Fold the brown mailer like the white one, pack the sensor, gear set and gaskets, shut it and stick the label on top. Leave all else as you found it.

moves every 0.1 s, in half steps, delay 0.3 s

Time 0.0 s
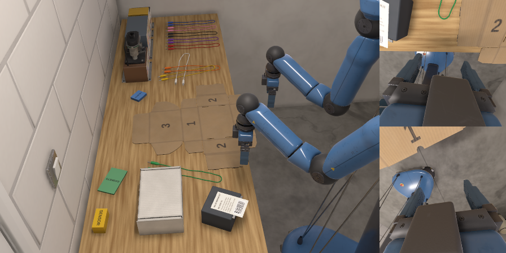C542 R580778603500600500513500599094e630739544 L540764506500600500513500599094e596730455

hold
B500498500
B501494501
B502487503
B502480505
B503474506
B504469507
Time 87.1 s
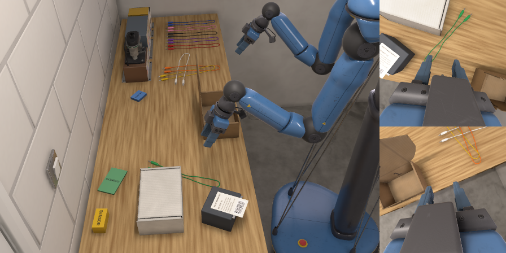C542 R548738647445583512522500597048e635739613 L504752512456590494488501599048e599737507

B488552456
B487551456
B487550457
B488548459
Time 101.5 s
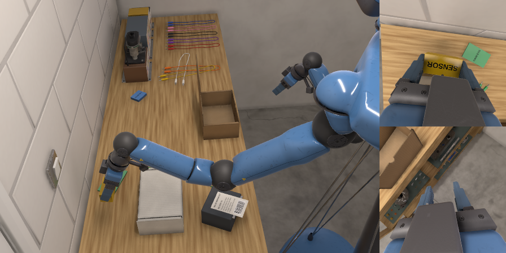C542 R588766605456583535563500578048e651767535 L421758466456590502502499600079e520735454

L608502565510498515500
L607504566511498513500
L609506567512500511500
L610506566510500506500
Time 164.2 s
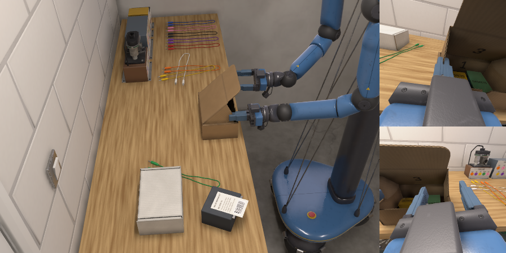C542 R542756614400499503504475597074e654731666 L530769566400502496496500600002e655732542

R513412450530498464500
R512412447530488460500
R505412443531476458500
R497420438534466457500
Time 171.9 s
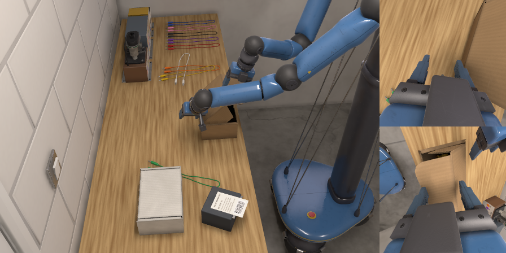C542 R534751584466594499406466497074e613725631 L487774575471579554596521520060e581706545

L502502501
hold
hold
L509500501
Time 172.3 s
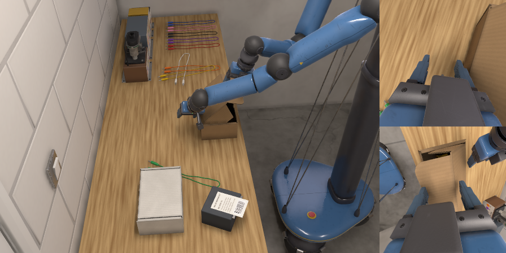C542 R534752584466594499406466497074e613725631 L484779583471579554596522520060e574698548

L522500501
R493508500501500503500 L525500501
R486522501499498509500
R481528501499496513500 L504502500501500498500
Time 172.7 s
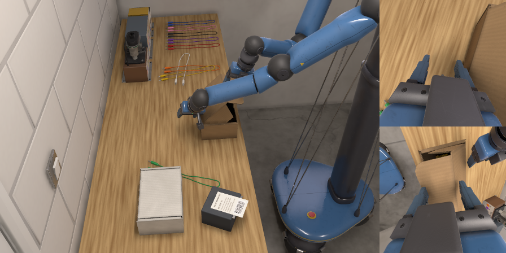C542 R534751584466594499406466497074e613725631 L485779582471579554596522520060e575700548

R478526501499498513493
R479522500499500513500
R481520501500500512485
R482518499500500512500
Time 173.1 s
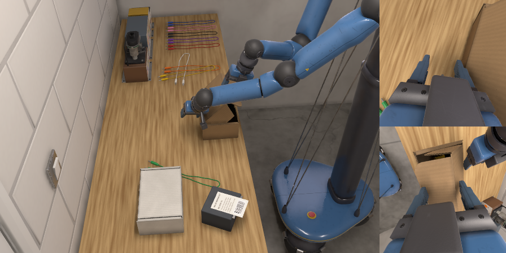C542 R532755584461592498408461495074e614726632 L488778582471579554596521520060e581706548

R481516501499500513500
R487512499498500511500
R493506500
hold
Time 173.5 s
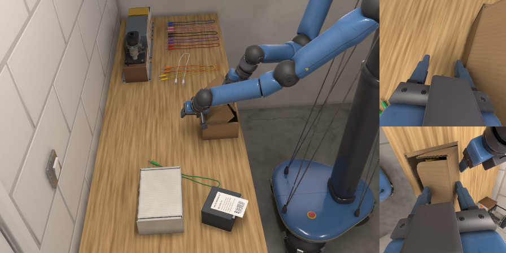C542 R528759584453588498412452495060e616727634 L488779582471579554596521520060e580705548

hold
R504504500501500498500
R509508501502498497500
R509514501
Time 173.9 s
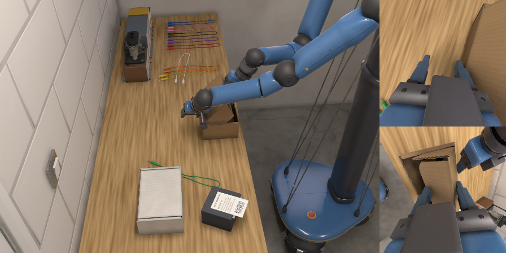C542 R526761584448586497414448496060e617728634 L488779582471579554596521520060e580705548

R509520501
R508526502
R508530502
R509528501499500502500
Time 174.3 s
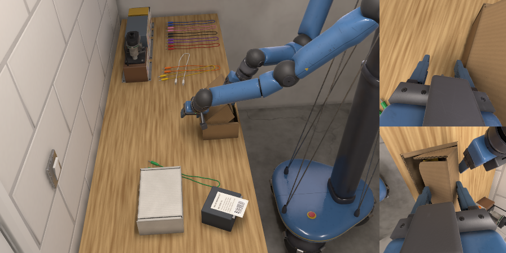C542 R527762584450586497414450494060e618728635 L488779582472579554596521520060e580705548

R509524501499500506500
R507520500499500509500
R506516501501500510500
R504510500500500507500
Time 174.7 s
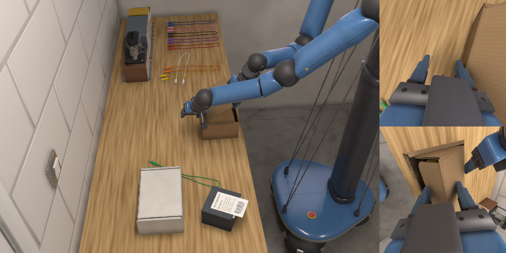C542 R529767584449586497414448495060e620729636 L488779582471579554596521520060e580705548

hold
hold
hold
R503498499501502487497
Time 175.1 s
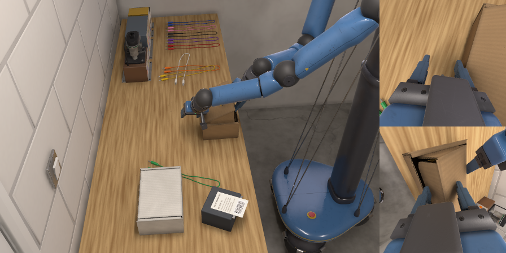C542 R531770584443582497418442495060e624730639 L488779582471579554596521520060e580705548

R505498499503502471510
R513500501502500460506
R522504501503500455514
R525514501501500466500
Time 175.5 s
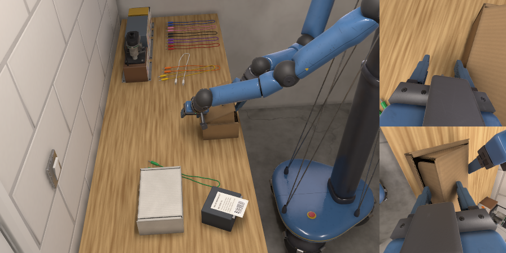C542 R531770584448586498414448495060e623730638 L488779583471579554596521520060e580705548

R523526500500500479500 L500498500
R515532502
R511534502500500496500
R506532501
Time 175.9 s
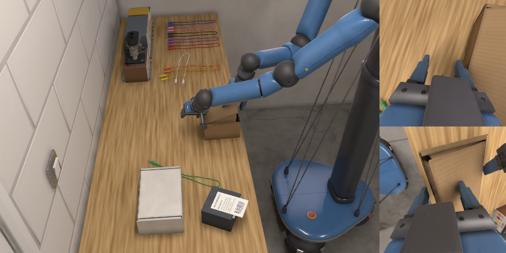C542 R536772584473596499404473495074e615727633 L488779582471579554596521520060e581705548

R502528501
R500518500
hold
hold
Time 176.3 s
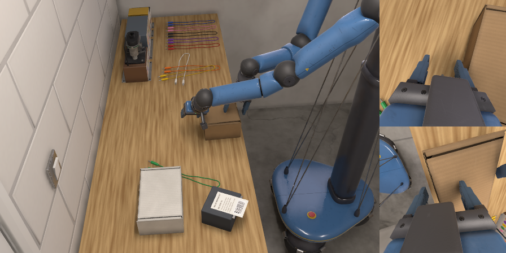C542 R537779584476597499403476495074e615727633 L489779583471579554596521520060e581706548

R492466502496508495500 L496462491497500505500
R484426504492516491500 L493424480495502509500
R463408509488520489460 L506426457491500511466
R437416517485524487500 L529452422489500515500
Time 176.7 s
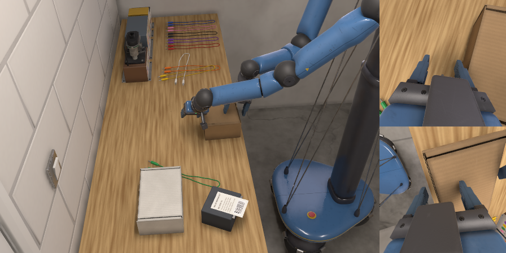C542 R537780584476597499403476495074e615727634 L489778582471579554596521520060e581706548

R418420522483526486500 L543472398490500517500
R414422522485528487500 L545480390490500517500
R412424521485528487500 L548482389490500517500
R411424522483528486500 L548482389490502517500
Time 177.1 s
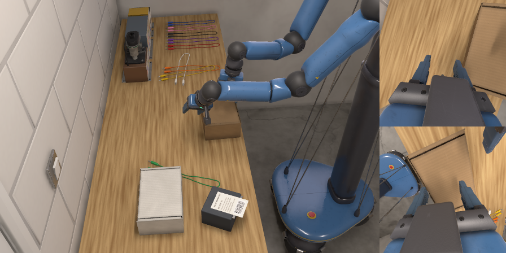C542 R526761587484598491402485514074e605723632 L492764569463579548593533518047e591715545

R413422523482528487500 L547480391487502518500
R414420524484528488500 L547480391487500518500
R413420523485528487500 L550480390488500516500
R414422522483528486500 L547480391490500517500
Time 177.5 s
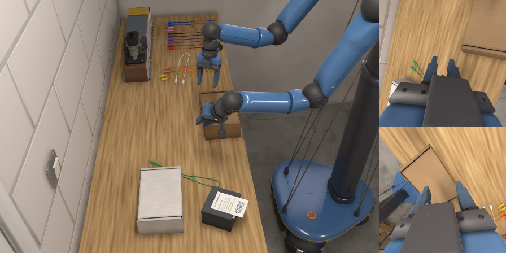C542 R507744592492598482407499536053e585710631 L502760544452577542588546514026e606723538

R433440517487520490500 L545482390490500517500
R470472508495510497500 L547482391488500516500
L547478391487500518500
L549478392487500518500
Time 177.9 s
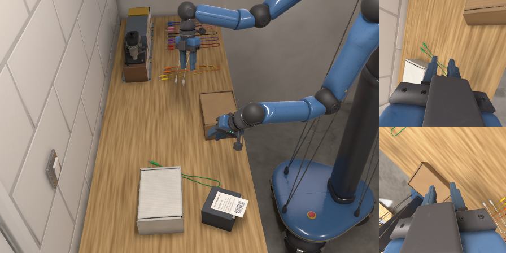C542 R488726597497595470417515554034e566690633 L512755520442573536580559510026e617727533

L549478392488500516500
L548480394490500517500
L546480393490500517500
L546480393488500516500
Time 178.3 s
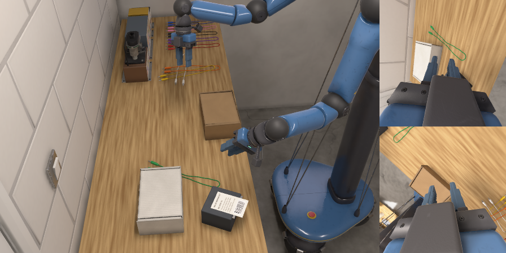C542 R486725598497595469419516556034e563686634 L523750495432568529571570504026e623728528

L546478393487500518500
L546478393487500518500
L547478391488498516500
L549478392488498516500
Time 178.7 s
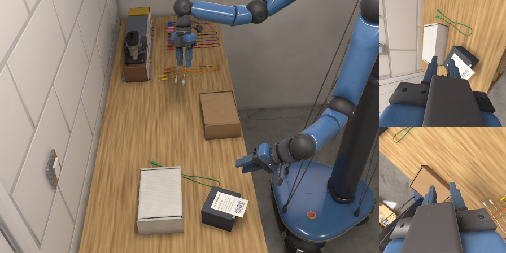C542 R486725598497595469418516556034e563686634 L533746471424560524561579497026e625727521

L538482418492500514500
L517492463
R499500502
hold
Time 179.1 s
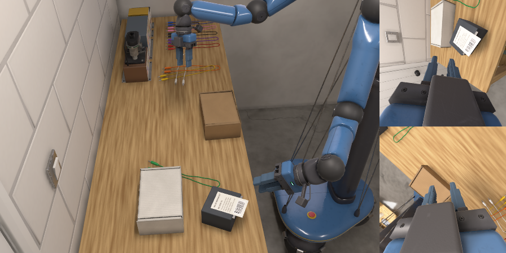C542 R486725598497595469418515556034e563686634 L544741447416551519550586490026e627723509

hold
hold
B499501499
B494504494
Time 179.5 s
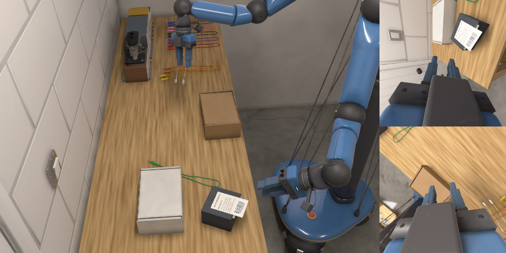C542 R486725598497595469418515556034e563686634 L545741445416550519549587490026e627722506

B485510484
B476516474
L508496498499500502500 B469521467
B465523463
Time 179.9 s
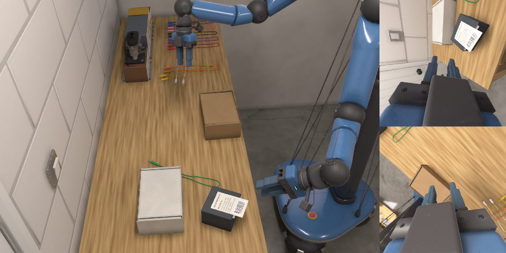C542 R487725599497595469419516557034e564686634 L544741446416550520549586489026e628722506

B465523463
B470521468
B478516476
B488509485
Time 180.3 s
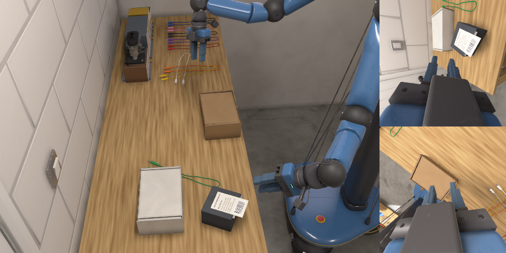C542 R503725609493595470426515565034e581686636 L543740450418550529547587483026e632722501

hold
hold
hold
hold
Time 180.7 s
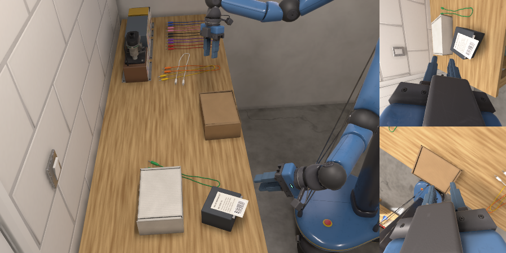C542 R513724612491595471430515570034e595686635 L543741451420550534546587481026e635722497

hold
hold
hold
hold
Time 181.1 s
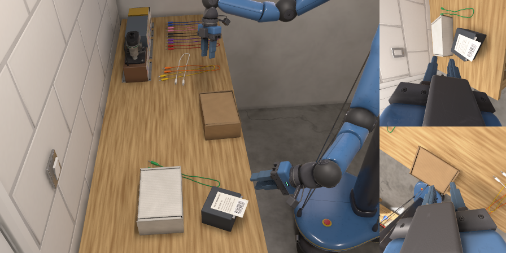C542 R511725614492595470430516570034e595686635 L541741453420550534546586480026e634722497

hold
hold
hold
hold
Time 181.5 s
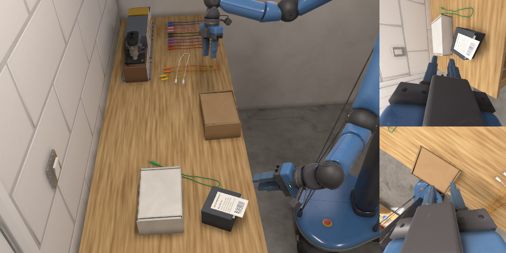C542 R512725613492595471430515570034e595686635 L543741452420550534546587481026e635722497

hold
hold
hold
hold
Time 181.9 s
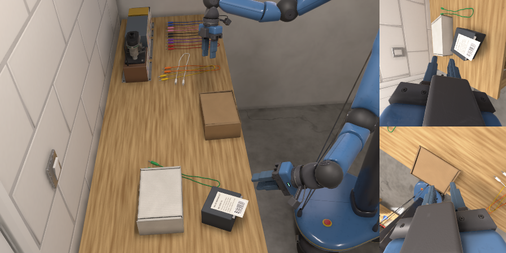C542 R512725613492595470430515570034e595686635 L542741452420550534546587480026e635722497

R499508502e500510500 L500508500e500510500
R500522500e500522500 L500522500e500522500
R503534499e500534500 L500534500e500534500
R501542498e500540500 L500542500e502540501
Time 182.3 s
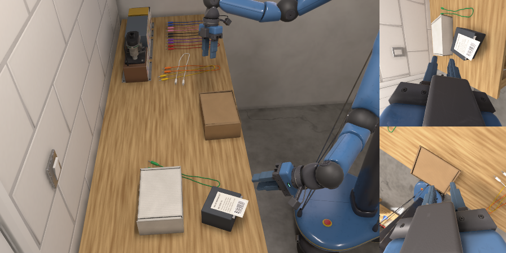C542 R512725613492595471430515570034e595686635 L542741452420550534546587480026e635722497

R500552500e502544501 L500552500e502542501
R500548500e502542501 L500548500e502540501
R499538502e500538500 L502538501e500540500
R499536502e500538500 L502536501e500540500
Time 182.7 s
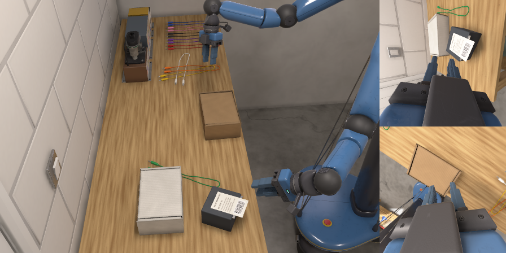C542 R512734613492595471430515570034e595693635 L542750452420550534546587480026e635728497

R502538501e500540500 L502540501e500540500
R503536499e500540500 L500536500e500540500
R500538500e500540500 L500538500e500540500
R500538500e500540500 L500538500e500540500
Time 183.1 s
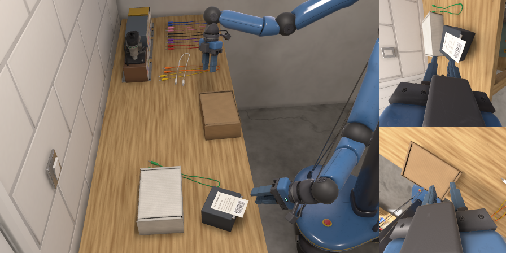C542 R512744613492595471430515570034e595702635 L542759452420550534546587480026e635737497

R500538500e500540500 L500538500e500540500
R500540500e500540500 L500538500e500540500
R500540500e500540500 L500540500e500540500
R500532500e500538500 L500534500e500540500
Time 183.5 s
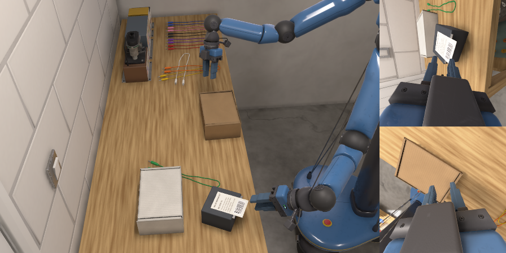C542 R512752613492595471430515570034e595711635 L542768452420550534546587480026e635747498

R500520500e498532499 L500520500e498534499
hold
L503500499
R502500501
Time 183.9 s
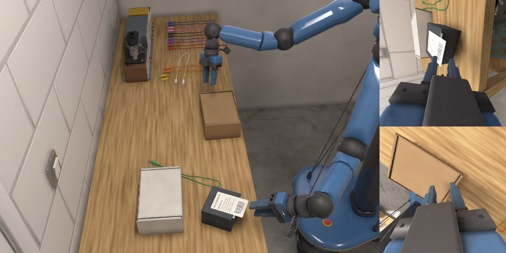C542 R512760613492595471430515570034e595720635 L542776452420550534546587481026e635756497

hold
hold
L479516513
L458530524
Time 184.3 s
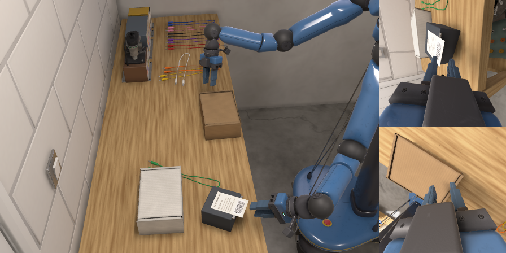C542 R512761613492595470430515570034e595721635 L542776452420550534546587480026e635758497

L455522522
L463504516
L477488512
L490480506
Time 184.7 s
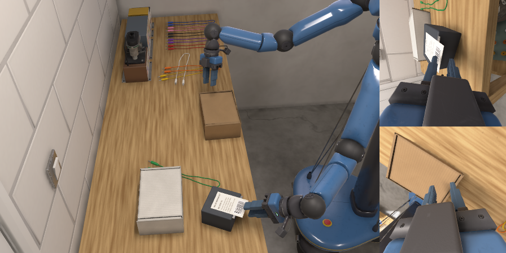C542 R512761613492595471430515570034e595722635 L536780455420550534546587481026e633758498

L496484502
hold
hold
L501500498500500500497
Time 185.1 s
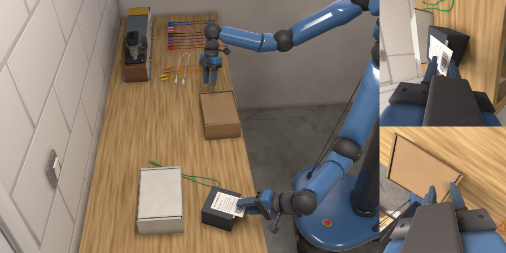C542 R512761613492595471430515570034e595722635 L532778457420550534546587480026e630757498

hold
hold
L502500501500500500497
hold
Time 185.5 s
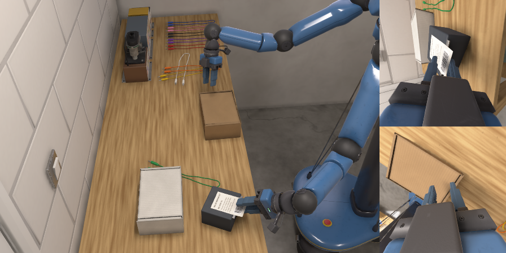C542 R512761613492595471430515570034e595722635 L532778457420550534546587480026e630757498

L500500500500500500497
hold
L500500500500500500497
hold
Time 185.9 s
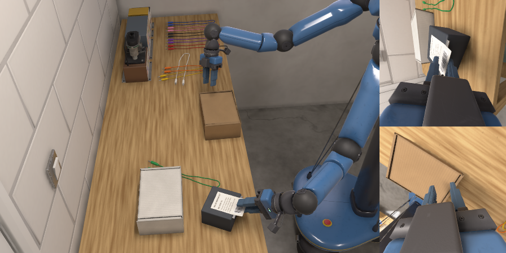C542 R512761613492595471430515570034e595722635 L532778457420550534546587480017e630757498

L500498500500500500497
hold
L500500500500500500497
L502500501
